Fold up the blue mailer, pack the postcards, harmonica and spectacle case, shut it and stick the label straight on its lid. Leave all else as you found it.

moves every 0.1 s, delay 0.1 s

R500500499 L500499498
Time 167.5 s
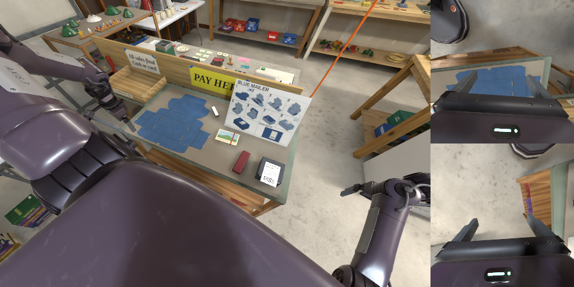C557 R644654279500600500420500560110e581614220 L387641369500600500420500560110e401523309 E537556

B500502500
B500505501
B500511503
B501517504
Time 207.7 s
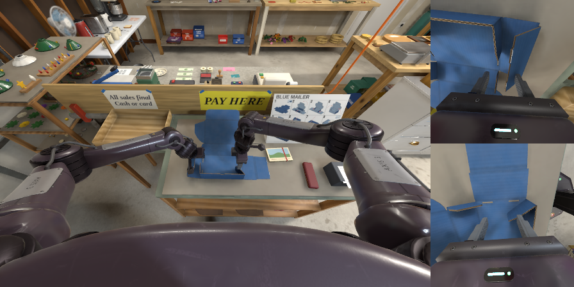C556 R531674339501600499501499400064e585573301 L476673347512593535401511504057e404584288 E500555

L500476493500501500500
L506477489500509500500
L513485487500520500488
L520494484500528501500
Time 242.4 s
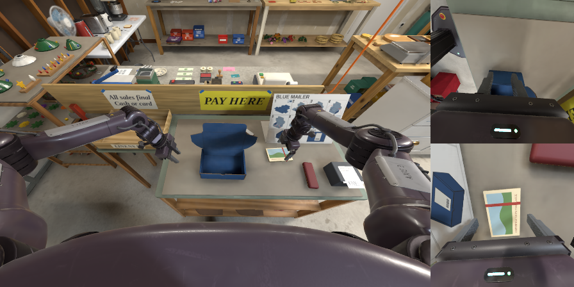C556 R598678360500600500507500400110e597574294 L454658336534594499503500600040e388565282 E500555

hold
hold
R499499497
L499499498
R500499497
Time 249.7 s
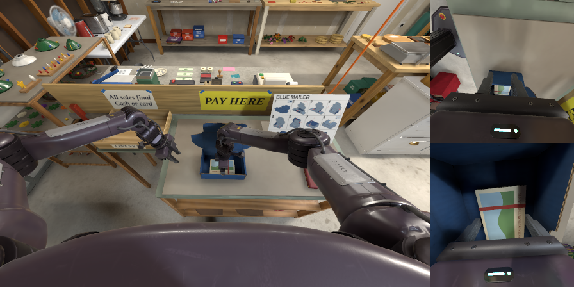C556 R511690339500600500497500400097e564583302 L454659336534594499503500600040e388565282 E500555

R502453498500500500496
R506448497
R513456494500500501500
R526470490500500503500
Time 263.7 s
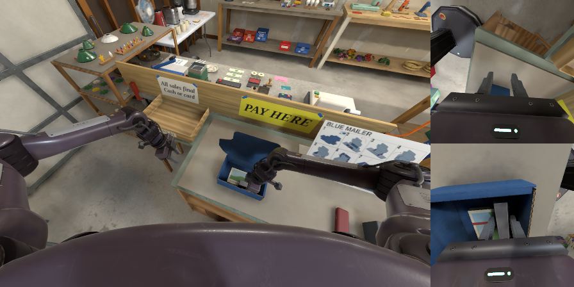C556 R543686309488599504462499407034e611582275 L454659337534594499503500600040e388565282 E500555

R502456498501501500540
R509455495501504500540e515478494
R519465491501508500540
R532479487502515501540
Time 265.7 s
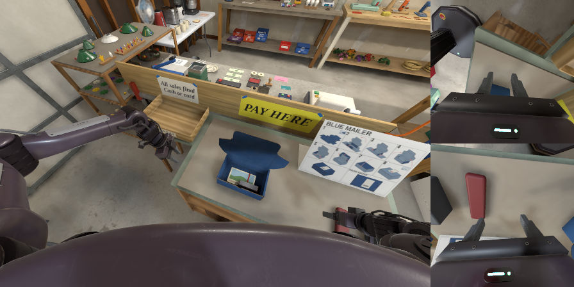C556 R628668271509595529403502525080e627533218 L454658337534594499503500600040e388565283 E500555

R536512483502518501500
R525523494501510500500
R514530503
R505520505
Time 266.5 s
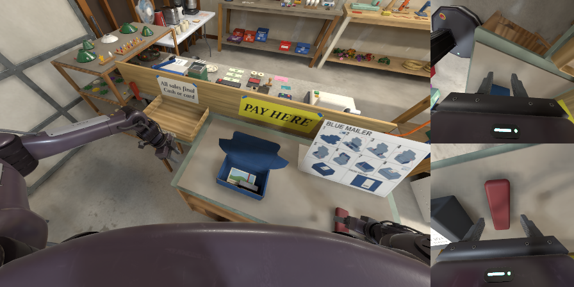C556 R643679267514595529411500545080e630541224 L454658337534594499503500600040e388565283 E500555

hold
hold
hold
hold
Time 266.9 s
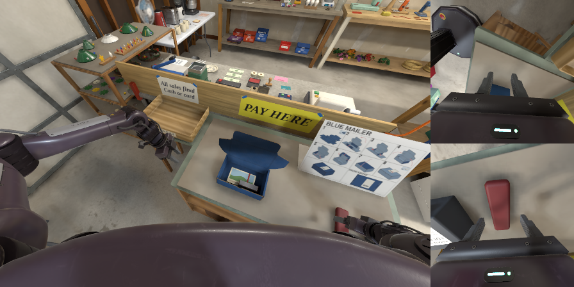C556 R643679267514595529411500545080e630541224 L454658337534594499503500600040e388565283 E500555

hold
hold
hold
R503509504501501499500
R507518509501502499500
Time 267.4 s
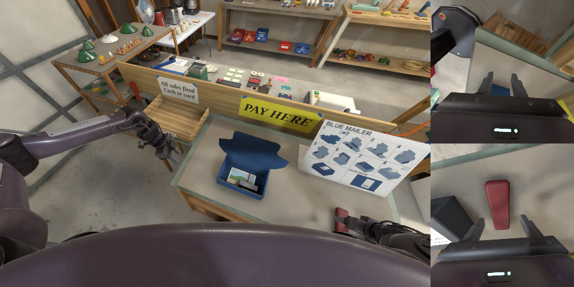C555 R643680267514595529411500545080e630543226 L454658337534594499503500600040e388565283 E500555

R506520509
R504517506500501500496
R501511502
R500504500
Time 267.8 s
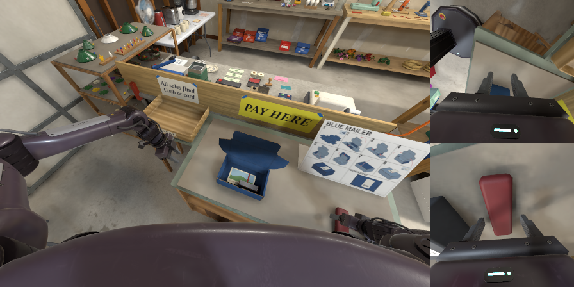C556 R646688271515595529412500547080e631549231 L454658337534594499503500600040e388565283 E500555

hold
R499499499500500500496
hold
R499499500500500500496
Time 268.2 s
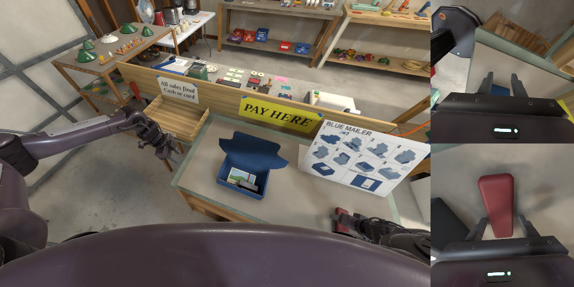C555 R646689271515594529412500547072e631550232 L454658337534594499503500600040e388565283 E500555

hold
R499499499500500500496
hold
R499499499500500500496
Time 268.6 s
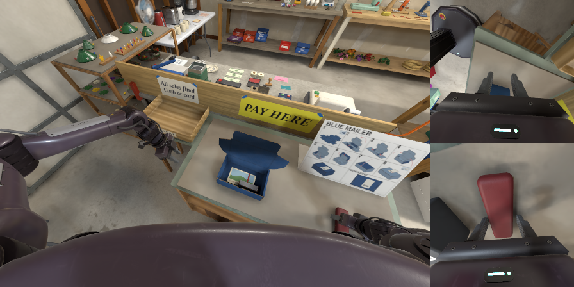C556 R646689271515595529412500547064e631550232 L454658337534594499503500600040e388565283 E500555

hold
R499499500500500500496
hold
R499499499501500500496
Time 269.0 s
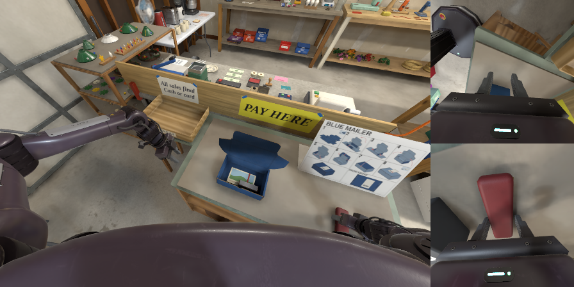C556 R646689271515595529412500547056e631550232 L454658337534594499503500600040e388565283 E500555

hold
R500499499500500500496
R500499499
R499499499500500499496
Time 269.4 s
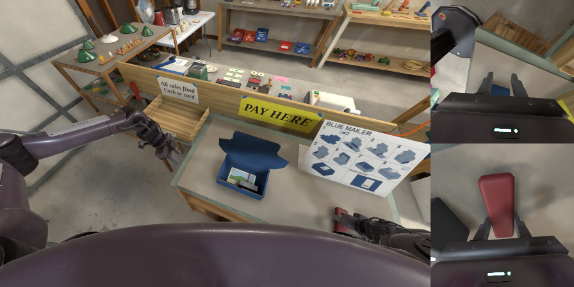C556 R646689271515595529412500547050e631550232 L454658337534594499503500600040e388565283 E500555

hold
R499492499500500500496
R498476499
R493467502500497500500
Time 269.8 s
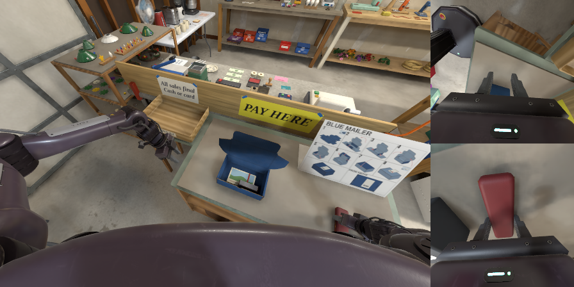C556 R646686271515594529412500547049e631546228 L454658337534594499503500600040e388565283 E500555

R482469507500491500500
R469477513500484500500e497488486
R459484518500478500500e498495492
R453489521500475500500
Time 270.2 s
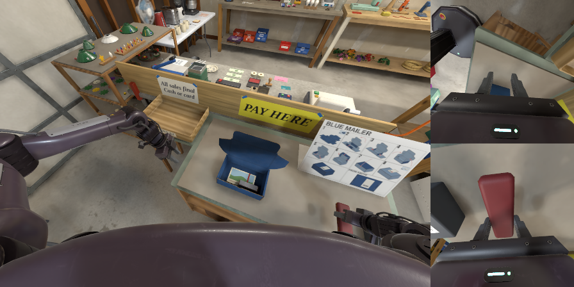C555 R636675275510595531405500530049e630540222 L454659337534594499503500600040e388565283 E500555

R450491521500473500500
R450490521500473500500
R450490520500474500500
R450490520500474500500
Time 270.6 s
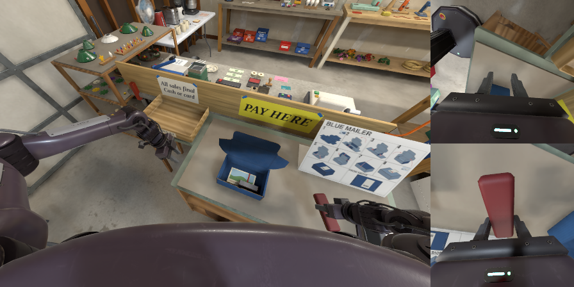C556 R617671284499595533400500494049e630540223 L454658337534594499503500600040e388565283 E500555

R450490520500474500500
R450490521500474501500
R450492521500474501500
R451494521500477500500
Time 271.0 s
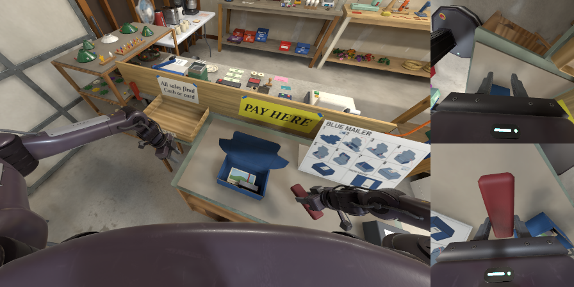C556 R595667293485595529411500455049e631545229 L454658337534594499503500600040e388565283 E500555

R452495522500482500500
R452497523500485500500
R452499524500487500500
R453500524500488500500e490527543
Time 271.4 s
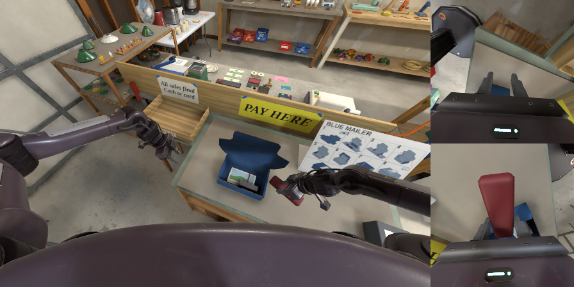C556 R571665305476595523430500429049e630559246 L454658337534594499503500600040e388565283 E500555

R453500524500488500500e487523545
R454500525501488500500
R453501523500488500500
R453501523500489500500
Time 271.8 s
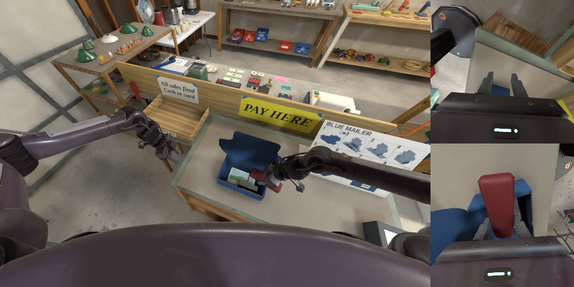C556 R553666314473594519443500418049e625567260 L454658337534594499503500600040e388565283 E500555

R453500524500489500500
R459505521500489500500
R471514515501492500500
R483524508501496500500
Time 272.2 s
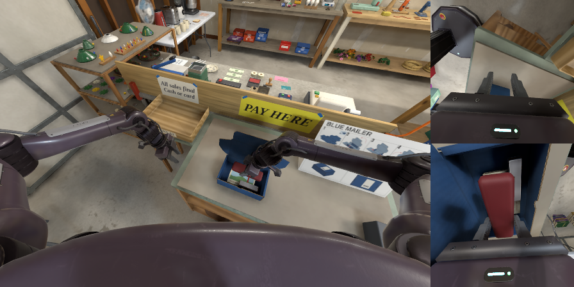C556 R532668326470594513459500409049e611577279 L454658336534594499503500600040e388565282 E500555

R494532502
R500533499e488512505
R502526498500500500500
R502516499500500500510
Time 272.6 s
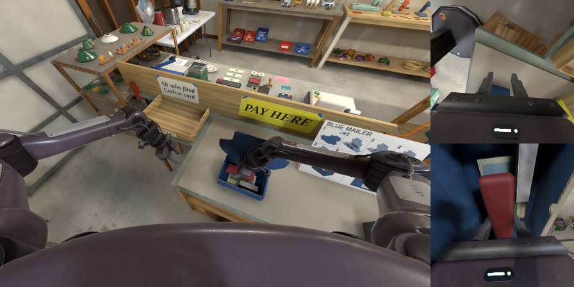C556 R528682327470595513461500408049e606583282 L454658336534594499503500600040e388565282 E500555

R500507499500500500507
hold
hold
hold
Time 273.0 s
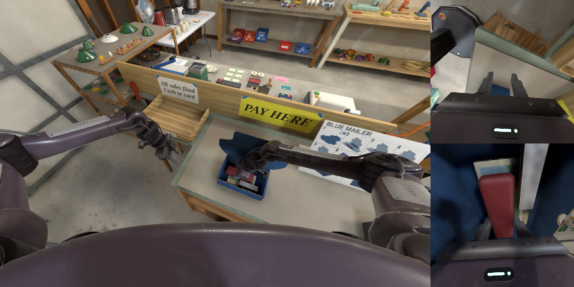C556 R529685327470594512461500408049e605583282 L454658336534594499503500600040e388565282 E500555

hold
hold
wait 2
R501499499
R502499498
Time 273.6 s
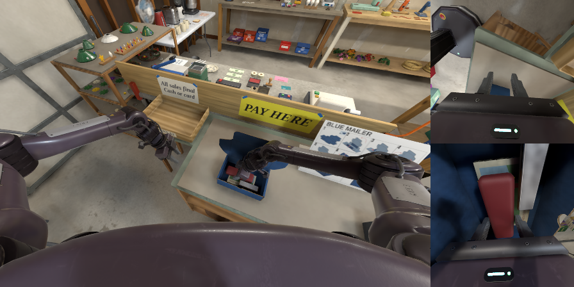C556 R529685327470595512461500408056e605583282 L454658336534594499503500600040e388565282 E500555

hold
hold
hold
R500478499 L494499514500510500500
R501458499500500500496 L488499529500520500500
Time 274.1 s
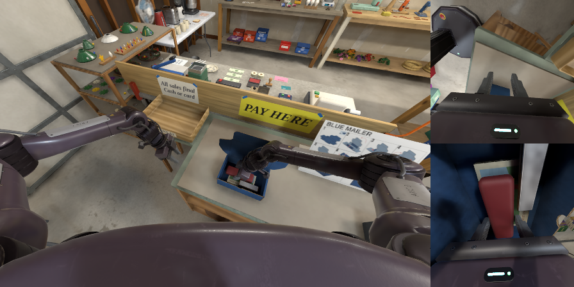C556 R529684327470595512461500408056e607582281 L454659337534594498505500600040e390564285 E500555

R507456496 L487499535500523500500
R514463489500500499500 L488499532500522500500
R524473480499500498496 L493497519501513500500
R532482472498499497496 L498497505501504500500
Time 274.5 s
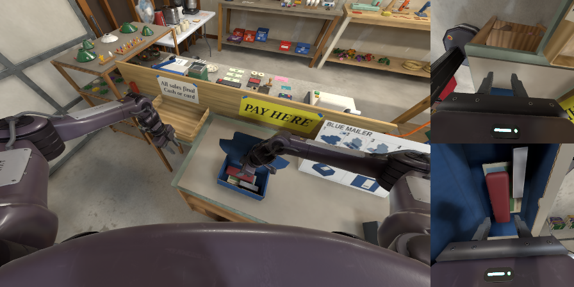C556 R533666324471595513461500408050e615574275 L448658351532594487537500593040e403562295 E500555

R536486467498499496496
R537488467499500496496
R537489469499500497496
R534490472498500497496
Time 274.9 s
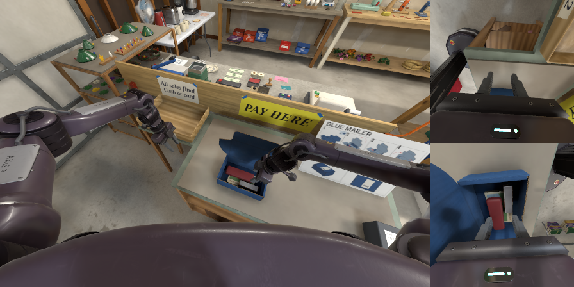C556 R547661312476596511462501408044e623568266 L448658352532594487538500592040e403562296 E500555

R521494483
R507498494 L499500499
hold
hold
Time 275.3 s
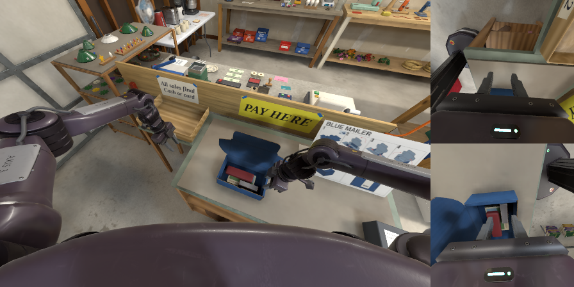C556 R557658305478597509462500408040e627563257 L447658353532594487538500592040e403562296 E500555

R499499499
hold
R499499498
L500499498
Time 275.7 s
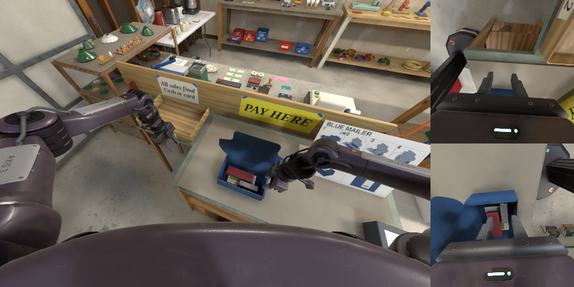C556 R557658305478597509462500408040e627563256 L448658352532594487538500592040e403562296 E500555

L500499498
hold
hold
B499501496
B496502483
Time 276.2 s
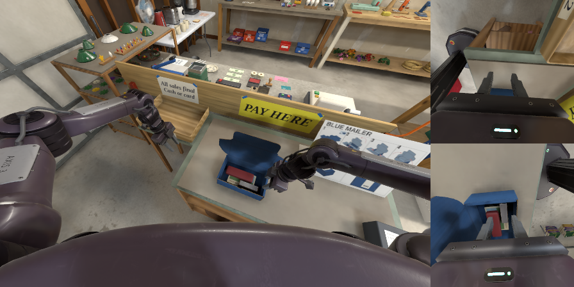C556 R557658305478597509462500408040e627563256 L448658352532594487538500592040e403562296 E500555

B492504466
L500498497 B488506451
B485507441
B484507436
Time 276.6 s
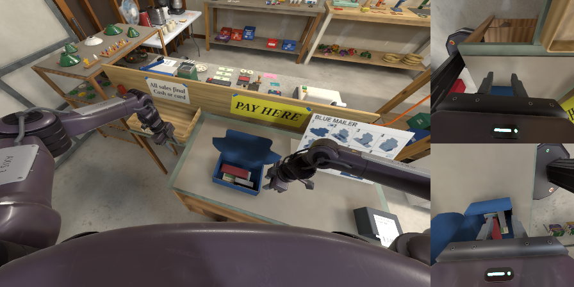C556 R557658304478597509462500408040e628563251 L447658352532594487538500592040e404562296 E500555

B484508437
B486507443
B489506454
B492504468
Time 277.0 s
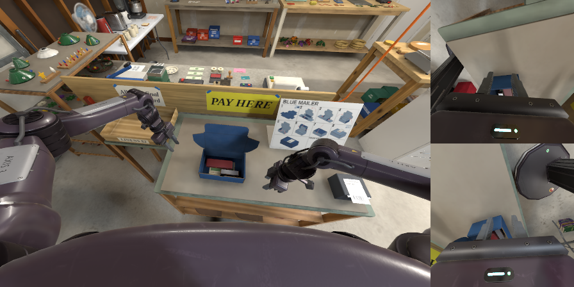C555 R556658305478597509462500408040e627563257 L447658352532594487538500592040e402562297 E500555

B496502485
hold
hold
hold
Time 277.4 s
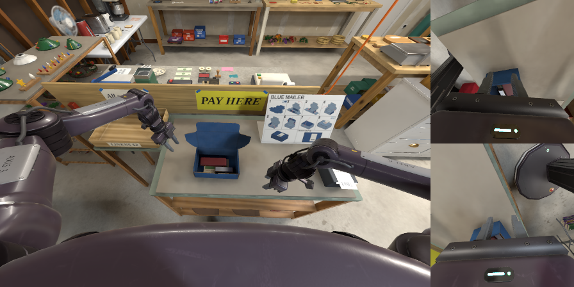C556 R556658305478597509462500408040e627563257 L447658353532594487538500592040e403562297 E500555

hold
hold
R489484508500492500500 L510483491500492503500
R479469520499485500500 L521467486500484505500
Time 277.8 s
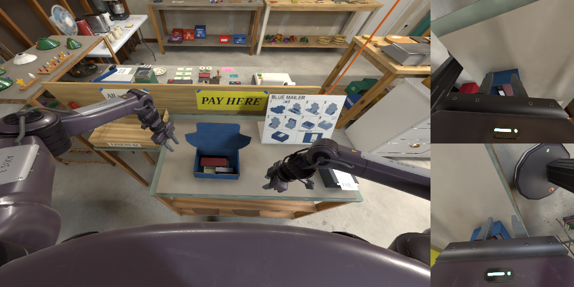C556 R556658304478597509462500408040e627563256 L447658352532594487538500592040e402562296 E500555

R475463524499482500500 L523462486501482505500
R476465525499482500500 L521465489500483506500
R481471529499486500500 L520470500500486506500e509482509
R486478534499490500500e480486536 L518476513500491505500e521475518
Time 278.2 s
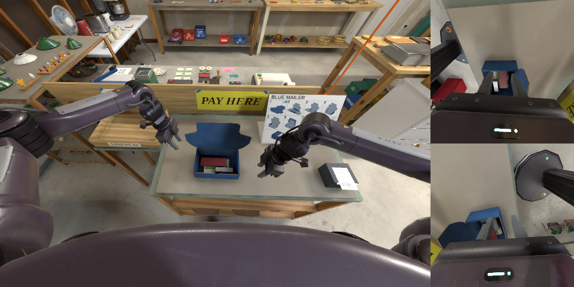C556 R547644315476597502486499401040e622564270 L457643347526596495513501599040e397558292 E500555

R492485540500495499500e478478536 L513482527500495505500e532477523
R497490545501499498500e476476534 L510489535500498505500e541485524
R499494547500500497500e472476533 L508503527500500503500
R499494548500501497500e469481532 L506514513
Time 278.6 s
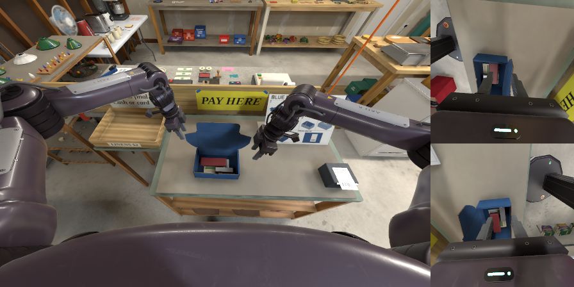C556 R543637332478597499495498400040e612556285 L463635358518598497504502600040e408549301 E500555

R498494546501501497500e467483528 L502512503
R497496542501500498500e466490525
R497506529e473498519
R497515514500500499500e480507514 L499499498500500501500
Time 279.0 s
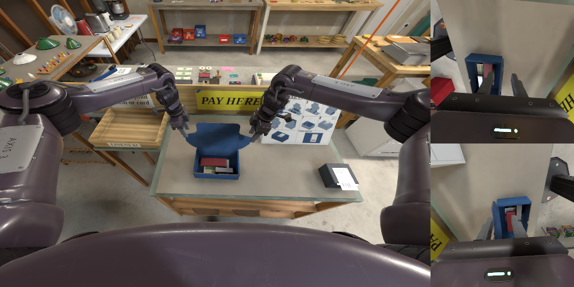C556 R542635355482598499495498400040e597548298 L465639361518598497504502600040e413550302 E500555

R499512505
R500505500 L501500498
hold
hold
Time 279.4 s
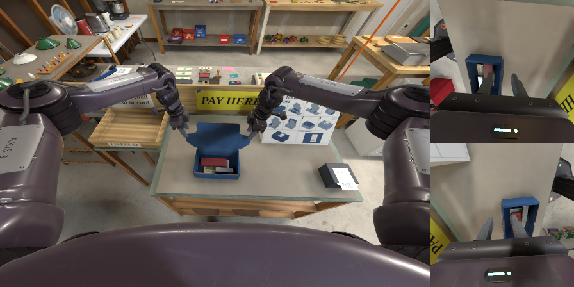C556 R541640358482598498495498400040e594550299 L465640361517599497504502600040e414550303 E500555

hold
hold
hold
hold
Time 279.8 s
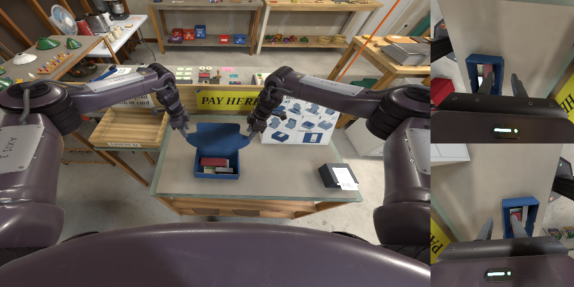C556 R542640358482598499495498400040e594550299 L465640361517599497504502600040e414551303 E500555

hold
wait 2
R499504499501501500494 L501505499500500500494
R498510499 L502511499
R499513499 L502513499500500499500
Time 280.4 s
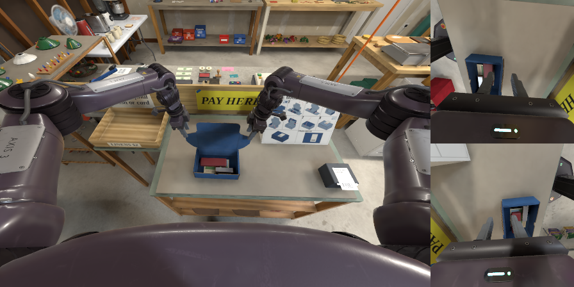C556 R541640358482598499494498400040e595550299 L465640362517599497504502600040e414551303 E500555

R498512500 L502511500
R498508499500500499494 L501508499500500500494
R499503498 L500504498
R500501498500500500494 L500500498501500500494
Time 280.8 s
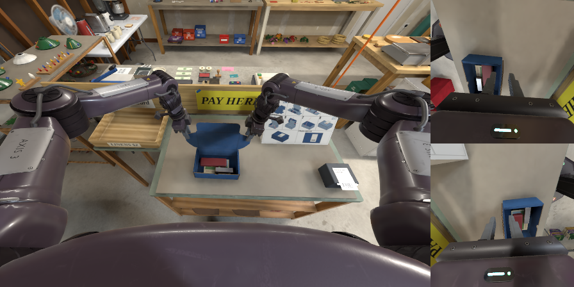C556 R541646358483599499494498400028e593553300 L466646362517598497504503600028e416554303 E500555

hold
R500499498500500500494 L500499498500500500494
R500499498500502500500 L500500497500498500500
R499499494502511500494 L500500493501488500494
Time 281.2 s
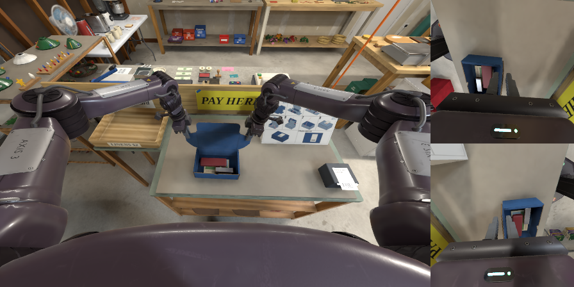C556 R541646358483599499494498400016e593553300 L466646362517598497504502600016e415554303 E500555

R498499488503522500500 L501499488503478499500
R497499485504526500497 L501499485504474499497
R496499485504527501500 L502499484504473499500
R495500486504527501497e509505493 L503500486504473499497
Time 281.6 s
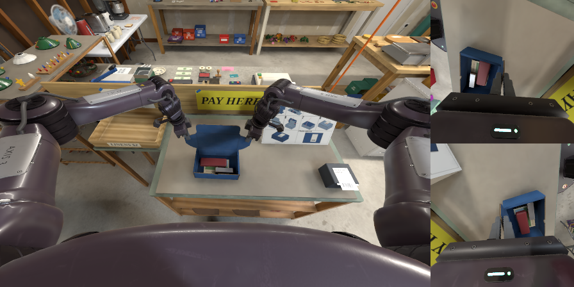C556 R540646354484598508467502406005e599555296 L466646357518598506477498597004e407557299 E500555

R494501487504527501500e506504495 L504501487504473499500
R494501489504527502500 L504501488503473498500
R493501489503526502500 L505501489503473498500
R493501489503527502500 L506501489503473498500e500506499
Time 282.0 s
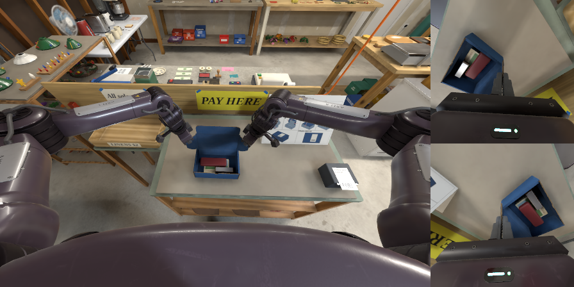C556 R537647349488597520432506427002e603558293 L468647352515597519440494580002e401560295 E500555

R492502490504527503504 L507502489503473497504e501506500
R491502491504526503500 L507502490503473496500e503507501
R491502492504526503500 L508501491503474496500
R490502493503527504500 L508502492503474496500
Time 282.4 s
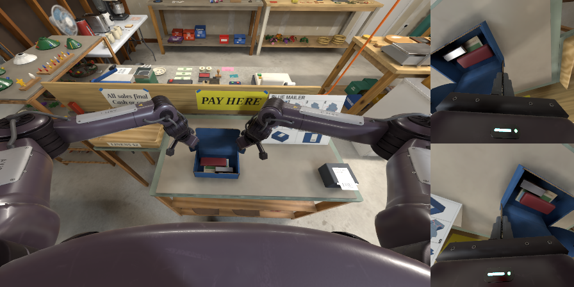C556 R533647345495595531406506465002e601562294 L472648348509595530410494544002e401564295 E500555

R490502493504526505500e487508507 L509502492503474495500
R491503493505524505500e488508506 L509503492505475495500
R492504492507521504500e490509505 L508504491506479495500
R495507489512512503500e496510499 L504507488512488496500
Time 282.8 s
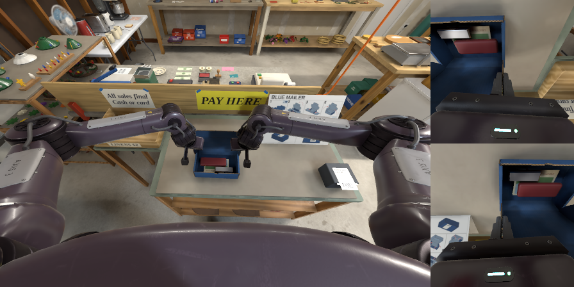C556 R529649342502592539400501503002e597566296 L476649345502592539400499506002e405569296 E500555

R498511485517504501500 L501511485517496498500
R499513484519500499500e509520487 L500513484519500499500
R498514485518500499500e509517487 L501514485518501499500e492496497
R498514487517500499500e501500499 L501514487517500499500e503484509
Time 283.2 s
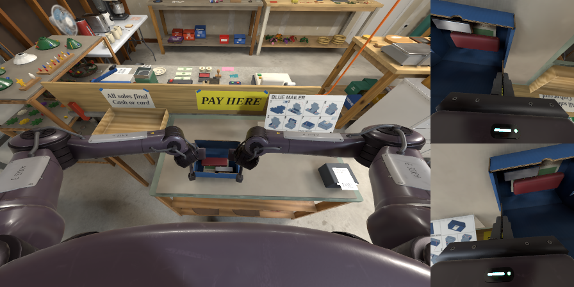C556 R529653338504581558400498510002e599572293 L476653340501581559400502500002e401572292 E500555

R498514489516500499500e487484516 L502513489516500499500
R500510493512500500500e481481519 L500510493512501499500
Re489491509 L499504497
hold
